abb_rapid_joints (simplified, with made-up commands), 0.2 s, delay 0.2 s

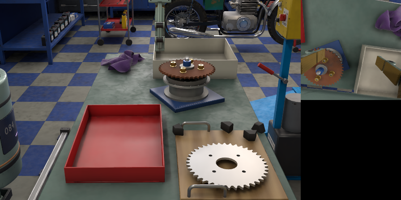R joints -30 31 114 0 35 30, 615 336 165, 0 0 -100, 0 100 0, 176. Torso joints 158. Camera 635 -1069 561, -4 91 -41, 100 4 -1
MoveAbsJ [-29.9,30.5,114.5,0.0,35.0,29.9], v10, fine, tool0;
g_MoveTo 176.0;
Set_torso [157.9];

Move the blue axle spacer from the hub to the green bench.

MoveAbsJ [-27.0,30.2,113.1,0.1,36.7,39.4], v200, fine, tool0;
g_MoveTo 136.0;
